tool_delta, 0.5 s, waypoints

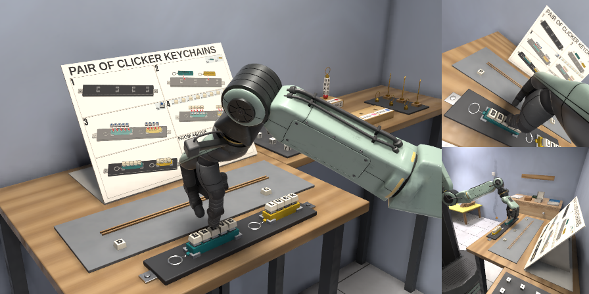R -27 426 742, 6 100 -3, -54 6 84, 11, tips 19 34 149, 21 77 150, 8 53 89, -13 49 80. Base. Camera 486, 0 38 93, 100 0 0

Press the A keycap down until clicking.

R497497483499499500500t501500500i500500500m500500500r500500499 B500500500
